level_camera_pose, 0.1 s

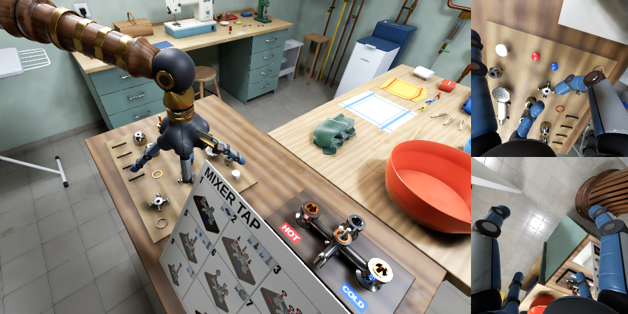R 297 245 -368, 0 100 0, -41 0 91, 195, tips 0 -110 179, 109 0 179, 0 109 179, -109 0 179. L -109 475 414, 0 100 0, 13 0 -99, 37, tips 0 28 162, 146 0 157, 0 -28 162, -146 0 158. Base. Camera 569, 3 71 70, 100 -4 0
R574561158500600500459500591195t500500500i500500500m500500500r500500500 L473619354500600500513500401037t500500500i500500500m500500500r500500500 B500500500

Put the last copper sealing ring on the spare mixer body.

L461623358500600500514500401037t500499500
